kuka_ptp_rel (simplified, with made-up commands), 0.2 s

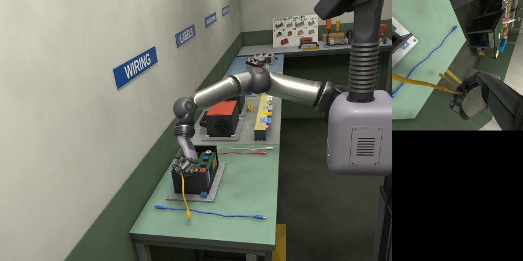R joints 109 11 72 66 -40 -60 -122, 558 126 1009, 55 34 -76, -79 51 -33, 0, tips 14 34 90, 16 41 91, 5 38 53, -8 36 47. Torso joints 745. Base. Camera 236 927 1523, 27 -87 -40, -96 -24 -12

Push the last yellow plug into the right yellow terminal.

PTP_REL {A1 1.00, A2 1.38, A3 -0.70, A4 4.48, A5 -0.61, A6 2.01, A7 1.52}
GRIP(0.1)
